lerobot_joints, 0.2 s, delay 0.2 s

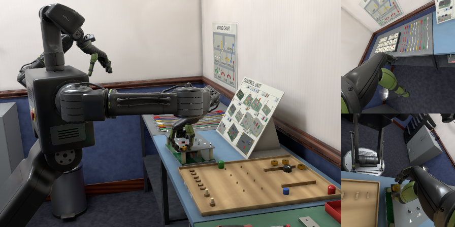R joints 88 25 -97 75 127 -82 -94, 449 -62 81, 1 0 -100, -75 66 -1, 33, tips 15 23 124, 24 71 125, 7 71 125, -10 40 66, -21 39 60. L joints 108 104 -64 117 86 -99 29, 300 501 320, -1 0 -100, -94 -35 1, 96, tips 15 12 123, 21 -106 124, 4 -106 125, -13 -107 122, -28 -104 102. Torso joints 357. Base. Camera -176 -1339 579, 40 88 -25, 90 -42 -5
{"right_j1.pos": 87.9, "right_j2.pos": 24.6, "right_j3.pos": -97.4, "right_j4.pos": 75.4, "right_j5.pos": 127.3, "right_j6.pos": -81.6, "right_j7.pos": -93.7, "right_grip.pos": 35, "right_thumb_x.pos": 15.0, "right_thumb_y.pos": 22.7, "right_thumb_z.pos": 124.5, "right_index_x.pos": 23.6, "right_index_y.pos": 70.7, "right_index_z.pos": 125.0, "right_middle_x.pos": 6.7, "right_middle_y.pos": 71.0, "right_middle_z.pos": 125.3, "right_ring_x.pos": -9.9, "right_ring_y.pos": 40.2, "right_ring_z.pos": 65.7, "right_little_x.pos": -21.1, "right_little_y.pos": 39.0, "right_little_z.pos": 59.8, "left_j1.pos": 107.7, "left_j2.pos": 103.9, "left_j3.pos": -64.2, "left_j4.pos": 117.1, "left_j5.pos": 86.1, "left_j6.pos": -99.0, "left_j7.pos": 29.4, "left_grip.pos": 100, "left_thumb_x.pos": 15.1, "left_thumb_y.pos": 12.0, "left_thumb_z.pos": 123.1, "left_index_x.pos": 21.1, "left_index_y.pos": -105.7, "left_index_z.pos": 124.2, "left_middle_x.pos": 4.0, "left_middle_y.pos": -106.2, "left_middle_z.pos": 125.3, "left_ring_x.pos": -12.5, "left_ring_y.pos": -106.9, "left_ring_z.pos": 121.5, "left_little_x.pos": -28.1, "left_little_y.pos": -104.4, "left_little_z.pos": 102.2, "t1.pos": 356.9, "forward.pos": 0.0, "left.pos": 0.0, "turn_left.pos": 0.0}

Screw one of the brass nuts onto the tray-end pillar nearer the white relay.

{"right_j1.pos": 88.4, "right_j2.pos": 13.9, "right_j3.pos": -99.0, "right_j4.pos": 64.0, "right_j5.pos": 124.1, "right_j6.pos": -99.7, "right_j7.pos": -119.9, "right_grip.pos": 35, "right_thumb_x.pos": 14.9, "right_thumb_y.pos": 22.8, "right_thumb_z.pos": 124.4, "right_index_x.pos": 23.7, "right_index_y.pos": 70.9, "right_index_z.pos": 125.1, "right_middle_x.pos": 6.7, "right_middle_y.pos": 71.1, "right_middle_z.pos": 125.5, "right_ring_x.pos": -9.9, "right_ring_y.pos": 40.4, "right_ring_z.pos": 65.2, "right_little_x.pos": -20.9, "right_little_y.pos": 38.9, "right_little_z.pos": 59.8, "left_j1.pos": 107.6, "left_j2.pos": 104.1, "left_j3.pos": -64.3, "left_j4.pos": 117.5, "left_j5.pos": 86.1, "left_j6.pos": -98.7, "left_j7.pos": 29.6, "left_grip.pos": 100, "left_thumb_x.pos": 15.1, "left_thumb_y.pos": 12.0, "left_thumb_z.pos": 123.1, "left_index_x.pos": 21.1, "left_index_y.pos": -105.6, "left_index_z.pos": 124.2, "left_middle_x.pos": 4.0, "left_middle_y.pos": -106.2, "left_middle_z.pos": 125.3, "left_ring_x.pos": -12.5, "left_ring_y.pos": -106.9, "left_ring_z.pos": 121.5, "left_little_x.pos": -28.1, "left_little_y.pos": -104.4, "left_little_z.pos": 102.2, "t1.pos": 359.4, "forward.pos": 0.2, "left.pos": 0.1, "turn_left.pos": 0.0}
